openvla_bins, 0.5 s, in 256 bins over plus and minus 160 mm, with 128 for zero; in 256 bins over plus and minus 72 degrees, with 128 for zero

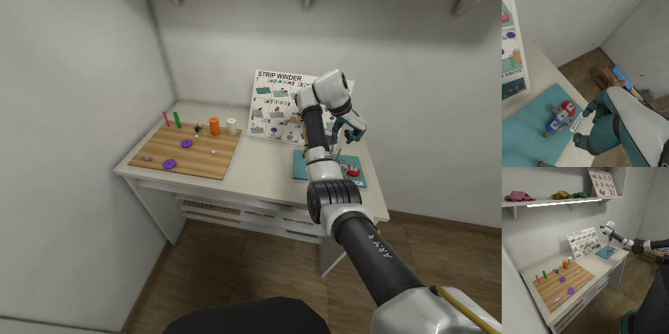R 317 -92 676, -1 71 71, 100 -3 4, 18, tips 15 23 125, 15 70 125, 6 44 74, -10 40 66, -21 39 59. Base. Head -8 43. Camera 598, 1 -69 -72

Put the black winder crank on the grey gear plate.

65 114 148 124 85 80 49 128 128 128 128 128 128 128 128 128 128 128 128 128 128 128 128 128 128 128 128
